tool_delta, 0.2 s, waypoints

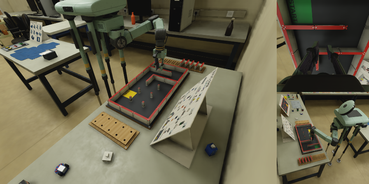R 124 523 910, 0 100 0, 82 0 -57, 25. Base. Camera 1382, -5 64 77, 100 7 0

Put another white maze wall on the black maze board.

R617534500500501499500 B500500500
